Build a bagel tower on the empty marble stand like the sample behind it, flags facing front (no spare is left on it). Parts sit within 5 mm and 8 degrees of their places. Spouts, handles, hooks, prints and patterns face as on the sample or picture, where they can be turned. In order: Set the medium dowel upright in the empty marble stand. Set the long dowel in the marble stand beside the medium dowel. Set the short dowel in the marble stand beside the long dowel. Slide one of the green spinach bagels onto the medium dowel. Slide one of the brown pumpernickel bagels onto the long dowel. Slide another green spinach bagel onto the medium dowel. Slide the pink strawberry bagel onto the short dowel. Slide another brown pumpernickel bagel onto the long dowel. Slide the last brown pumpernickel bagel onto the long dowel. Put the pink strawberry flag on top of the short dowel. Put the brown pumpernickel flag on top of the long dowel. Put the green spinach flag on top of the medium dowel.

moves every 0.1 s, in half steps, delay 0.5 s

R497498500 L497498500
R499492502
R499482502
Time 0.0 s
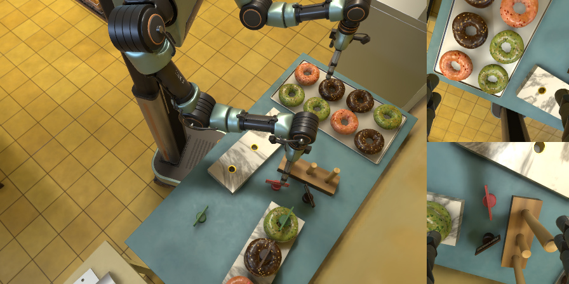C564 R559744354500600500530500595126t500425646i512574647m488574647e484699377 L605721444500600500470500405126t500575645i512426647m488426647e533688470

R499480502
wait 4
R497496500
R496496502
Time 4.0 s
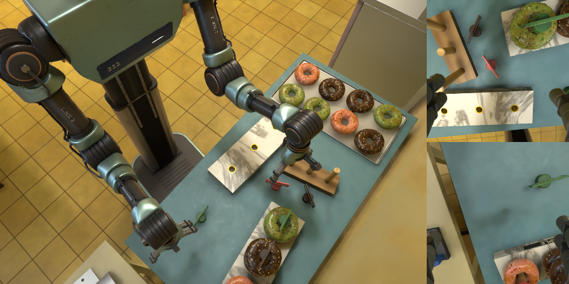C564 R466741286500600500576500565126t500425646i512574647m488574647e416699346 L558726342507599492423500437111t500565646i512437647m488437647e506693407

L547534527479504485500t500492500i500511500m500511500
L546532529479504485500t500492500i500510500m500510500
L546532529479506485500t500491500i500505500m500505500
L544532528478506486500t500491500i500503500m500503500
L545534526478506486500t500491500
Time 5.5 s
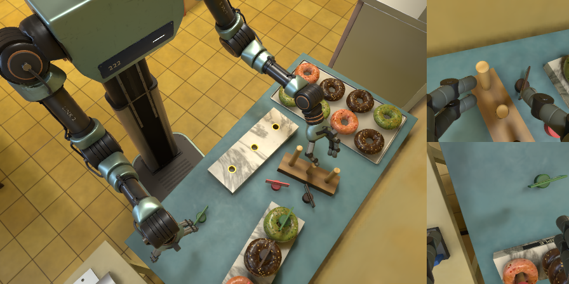C564 R467741287500600500576500565126t500425646i512574647m488574647e416699346 L595752361536572440414500449047t500533645i512469646m488469646e518698451

hold
L498500499t500495500i500504500m500504500
L507512488t500489500i500505500m500505500
L515526473t500495500i500505500m500505500
L518536461t500494500i500505500m500505500
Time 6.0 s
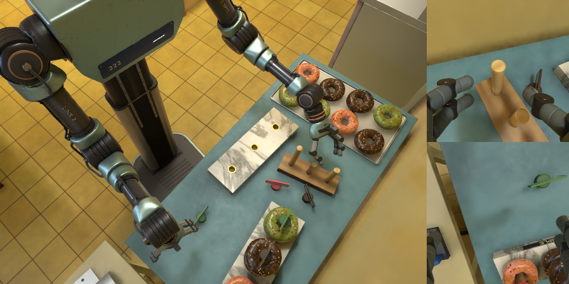C564 R467741287500600500576500565126t500425646i512574647m488574647e416699346 L599755362537567436413500450056t500537646i512464647m488464647e519697451

L521538458i500505500m500505500
L516532465t500498500i500501500m500501500
L512522477t500493498i500505499m500505499
L504510491t500499500i500503500m500503500
Lt500495499i500504499m500504499
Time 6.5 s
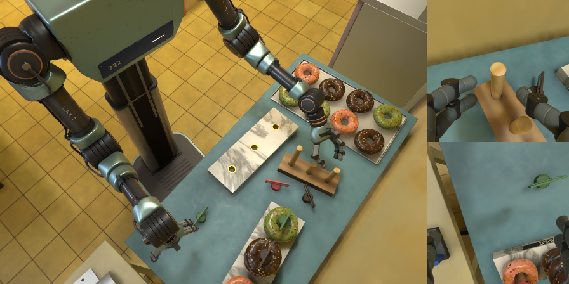C564 R467741287500600500576500565126t500425646i512574647m488574647e416699346 L602760357537567436413500450043t500530646i512469647m488469647e521696443

L496498502t500502500i500501500m500501500
Lt500502500
Lt500497501i500503501m500503501
Lt500496500i500504500m500504500
Lt500496500i500505500m500505500
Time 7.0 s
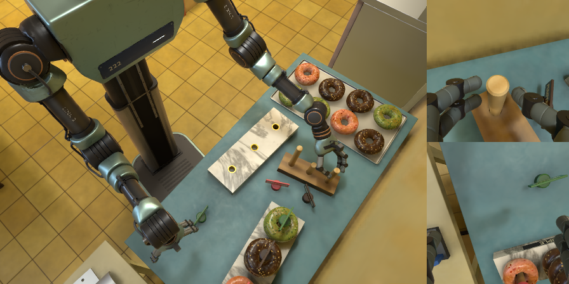C564 R467741287500600500576500565126t500425646i512574647m488574647e416699346 L605765352537567436413500450033t500525645i512475646m488475646e524694433

Lt500495500i500505500m500505500
Li500505500m500505500
Lt500495500i500505500m500505500
Lt500495500i500505500m500505500
Lt500499500i500502500m500505500
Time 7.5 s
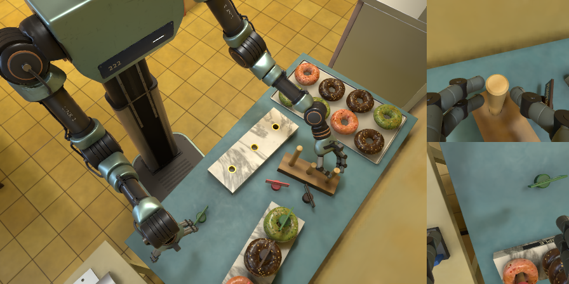C564 R467741287500600500576500565126t500425646i512574647m488574647e416699346 L605765352537567436413500450027t500522645i512478647m488478647e524694433

Lt500492497i500506498m500506498
Lt500483492i500513495m500513495
L499494502t500475488i500519492m500518492
L499476502t500477488i500518492
L497456500t500477488i500519492m500519492
L496434502
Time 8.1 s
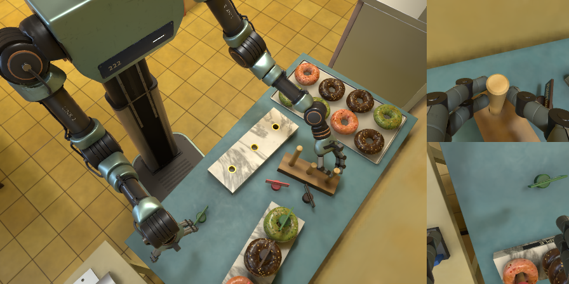C564 R467741287500600500576500565126t500425646i512574647m488574647e416699346 L605765352537567436413500450018t500518646i512483647m488484647e524694433

L494420508500502500500t500477489
L487406525500510500500
L474404545500516500500
L464410563497524500500
L456426577497530500500
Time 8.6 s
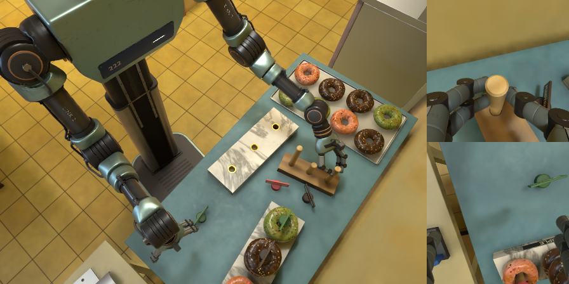C564 R467741287500600500576500565126t500425646i512574647m488574647e416699346 L605760352537567436413500450014t500515645i512485646m488484647e523695437

L448464588500536500500
L442502596500538500500
L442526599499538502500
L443532597499538502500
L443534597500538500500
